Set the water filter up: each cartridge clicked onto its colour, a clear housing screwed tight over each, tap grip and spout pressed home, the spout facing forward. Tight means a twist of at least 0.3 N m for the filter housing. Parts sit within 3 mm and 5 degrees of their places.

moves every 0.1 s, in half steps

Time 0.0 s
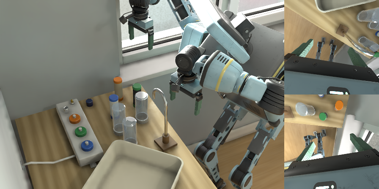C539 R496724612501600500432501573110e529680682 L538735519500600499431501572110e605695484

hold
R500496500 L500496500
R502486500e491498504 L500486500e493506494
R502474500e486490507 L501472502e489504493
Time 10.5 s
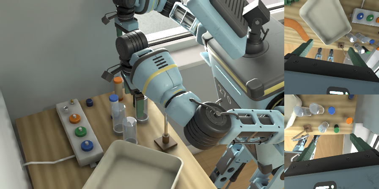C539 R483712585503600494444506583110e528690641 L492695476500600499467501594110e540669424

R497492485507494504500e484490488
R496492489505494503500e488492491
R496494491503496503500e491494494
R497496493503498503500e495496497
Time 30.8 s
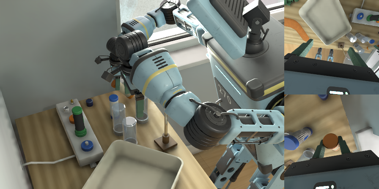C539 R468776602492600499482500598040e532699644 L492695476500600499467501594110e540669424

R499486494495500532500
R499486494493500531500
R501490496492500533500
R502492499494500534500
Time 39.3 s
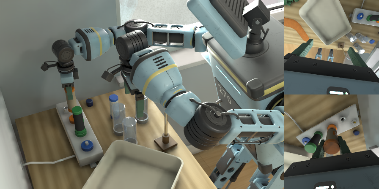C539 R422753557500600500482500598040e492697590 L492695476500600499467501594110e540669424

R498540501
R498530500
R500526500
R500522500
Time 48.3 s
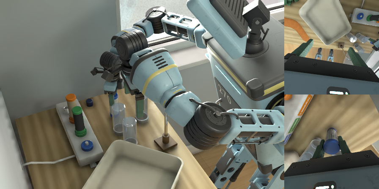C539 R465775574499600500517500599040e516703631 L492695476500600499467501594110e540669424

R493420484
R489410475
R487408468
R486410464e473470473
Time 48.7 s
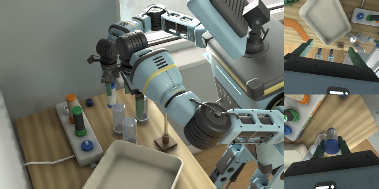C539 R463756569499600500517500599040e513699629 L492695476500600499467501594110e540669424

R485414459
R476430445
R470452427
R464480416
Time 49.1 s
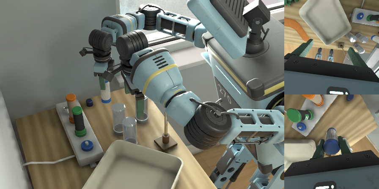C539 R458740557500600500517500599040e504694618 L492695476500600499467501594110e540669424

R461502411
R462514409
R461518411e465500414
R461518411e470500411
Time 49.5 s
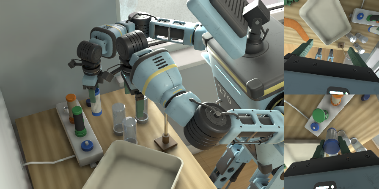C539 R450743537500600501517499599040e495694599 L492695476500600499467501594110e540668424

R461516411e475502406
R467522420e481508413
R472522436498500500500e489508425
R481526457e494510447
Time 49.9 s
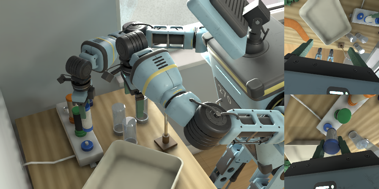C539 R442747520501600500517500599040e490696580 L492695476500600499467501594110e540669424

R488522473
R494516488
hold
hold
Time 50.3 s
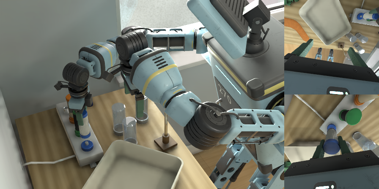C539 R441750516500600500517500599040e490697576 L492695476500600499467501594110e540668424

hold
R500520500
R500538502
R500540502
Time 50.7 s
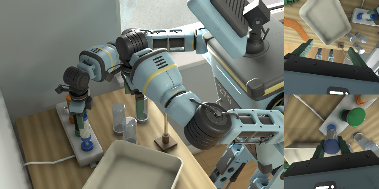C539 R441756517500600500517500599040e490699576 L492695476500600499467501594110e540668424

R498532501
R500526500
R500522500
R500520498
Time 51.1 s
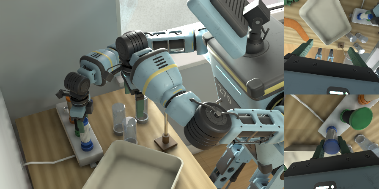C539 R440761517500600500517500599040e490702576 L492695476500600499467501594110e540668424

R500522500
R500530500
R500532502
R500536502
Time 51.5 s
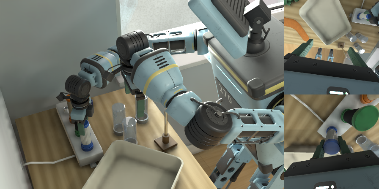C539 R441764516500600500517500599040e491704575 L492695476500600499467501594110e540668424

R498538501
R497542503
R497546503
hold
hold
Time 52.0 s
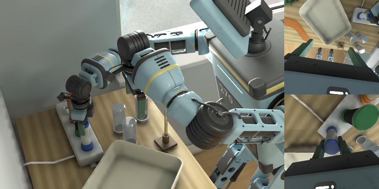C539 R441764516499600500517500599040e491704574 L493695476500600499467500594110e540669424

R498538501
R500528502
R500518502
R500508502e499496504
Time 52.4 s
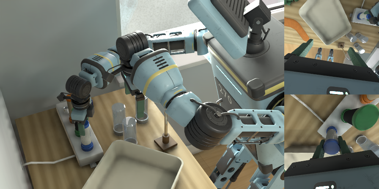C539 R441764516499600500517500599040e491704575 L492695476500600499467501594110e540669424

R500500502
R500494500
hold
hold
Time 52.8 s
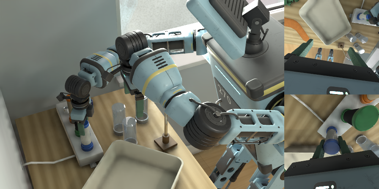C539 R441764516500600500517500599040e490703576 L492695476500600499467501594110e540669424

hold
hold
R500502500
R500508500500500500519
hold
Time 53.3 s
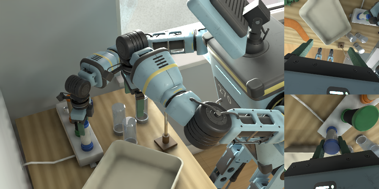C539 R441764516500600500517501599041e491703575 L492694476500600499467501594110e540668424

R500504500
hold
hold
hold
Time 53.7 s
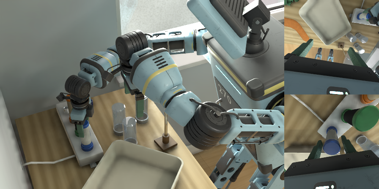C539 R441764516500600500517500599059e490703575 L492695476500600499467501594110e540668424

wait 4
R502502500
hold
hold
R500502500
hold
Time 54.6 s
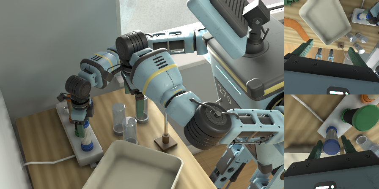C539 R441764516500600500517500599059e491704576 L492695476500600499467501594110e540668424

R500502500500492500500
R500500500502454500500
R500500500502412500500
R500500500500394500500e500494500
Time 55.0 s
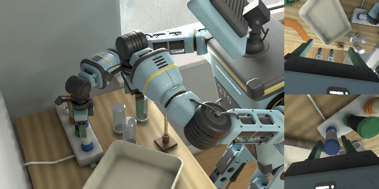C539 R441764516500600500482500598059e491704575 L492695476500600499467501594110e540668424

R500502500500392500500
R500500500500390500500
R500498500502394499500
R500482500502426500500
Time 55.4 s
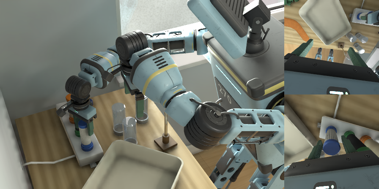C539 R441764516500600500416500554059e491703575 L492695476500600499467501594110e540668424

R502462500500456500500e497476505
R505444505500468500500e497466514
R509434512500468500500e499466520
R526444529500464500500
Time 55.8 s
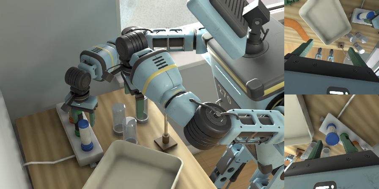C539 R442753517500600500404500527059e490697578 L492695476500600499467501594110e540669424

R542464547500464500524
R554488560500464498500
R557500563500462500500
R559510563500462500500
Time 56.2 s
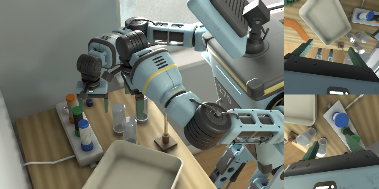C539 R453749529499600500400499498083e493696595 L492695476500600499467501594110e540668424

R557512563500464498500e529500579
R557512563500464498500
R556512560500464498500
R551516555500466498500
